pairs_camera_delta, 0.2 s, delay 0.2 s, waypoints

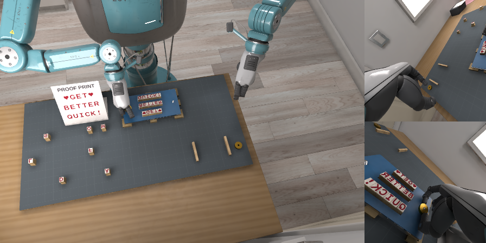R -202 -42 948, -5 44 90, 15 89 -43, 8, tips 13 31 105, 28 63 108, 6 45 63. L 173 -100 824, -5 43 90, 21 -88 43, 22, tips 15 -21 124, 15 -73 125, 6 -43 74. Base. Camera 876, 5 -43 -90

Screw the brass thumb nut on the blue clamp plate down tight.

R: position x=+1 y=+2 z=+4 rotation rx=-0.2 ry=+4.0 rz=+9.0 grip=-8 thumb thumb_x=+7 thumb_y=+15 thumb_z=-7 index index_x=-7 index_y=-17 index_z=-10 middle middle_x=+0 middle_y=+0 middle_z=+1 | L: position x=+1 y=+1 z=+0 grip=-1 thumb thumb_x=+0 thumb_y=+0 thumb_z=+0 index index_x=-1 index_y=+1 index_z=+0 middle middle_x=+0 middle_y=+0 middle_z=+0 | base forward=+0 left=+0 turn_left=+0.0
